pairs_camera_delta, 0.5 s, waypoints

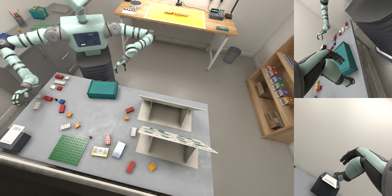R -802 40 850, 16 99 -2, -7 -1 -100, 36, tips 12 15 104, 18 63 105, 3 63 105. L -215 -225 1098, -3 68 74, 95 -21 23, 56, tips 13 -5 104, 18 -74 105, 3 -74 105. Base. Camera 1741, 7 -57 -82

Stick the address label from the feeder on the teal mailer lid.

R: position x=-26 y=+126 z=+12 rotation rx=+0.0 ry=-0.4 rz=-0.4 grip=-1 thumb thumb_x=+0 thumb_y=+0 thumb_z=+0 index index_x=+0 index_y=-1 index_z=+0 middle middle_x=+0 middle_y=+0 middle_z=+0 | L: position x=+1 y=+0 z=+1 rotation rx=-0.1 ry=-0.1 rz=+0.1 grip=+1 thumb thumb_x=+0 thumb_y=+0 thumb_z=+0 middle middle_x=+0 middle_y=+0 middle_z=+0 | base forward=+0 left=+0 turn_left=+0.0
